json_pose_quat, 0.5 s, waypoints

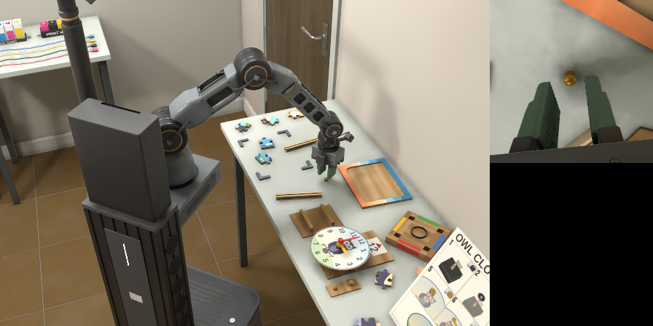R 368 -404 41, 0 0 -100, -24 -97 0, 27. Base. Camera -1101 -866 1265, 70 37 -61, 44 -90 -3
{"arm": {"position": [0.368, -0.404, 0.041], "rotation": [0.001, 0.993, -0.119, -0.002], "gripper": 0.027}, "base": [0.000, 0.000, 0.000]}

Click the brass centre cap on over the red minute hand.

{"arm": {"position": [0.370, -0.403, 0.014], "rotation": [0.001, 0.993, -0.119, -0.001]}}
